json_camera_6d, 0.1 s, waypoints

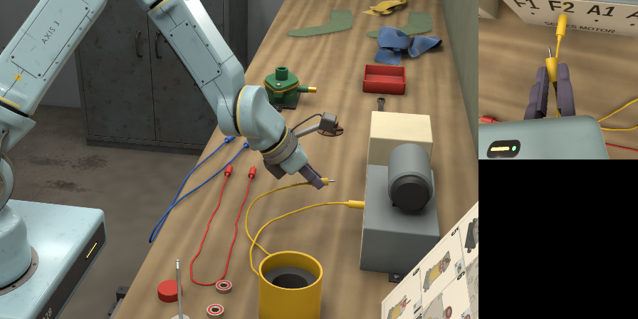R 137 37 1202, 67 61 43, 14 46 -88, 12. Base. Camera 1551, 0 -88 -47
{"arm": {"position": [0.137, 0.037, 1.202], "rotation": [0.728, -0.648, -0.223, 0.140, 0.459, -0.877], "gripper": 0.012}, "base": [0.000, 0.000, 0.000]}

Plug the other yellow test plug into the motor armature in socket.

{"arm": {"position": [0.137, 0.066, 1.185], "rotation": [0.736, -0.591, -0.331, -0.025, 0.464, -0.885], "gripper": 0.000}, "base": [0.000, 0.000, 0.000]}
